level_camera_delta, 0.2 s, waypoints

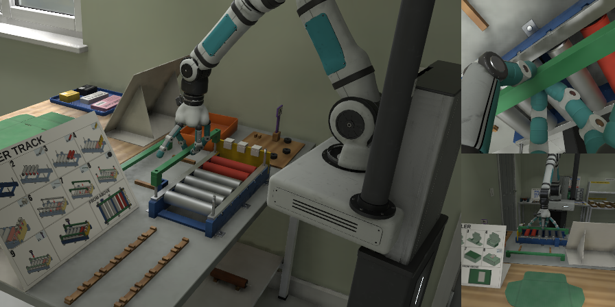R -78 619 1348, -2 100 2, 90 3 -43, 14, tips 0 -16 145, 111 -36 130, 7 13 145, -8 13 145, -112 -36 129. Base. Camera 756, 3 42 91, 100 -7 0

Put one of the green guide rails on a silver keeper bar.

R498501501500500500486t500527479i500500500m489476482r510478484l500500500 B500500500
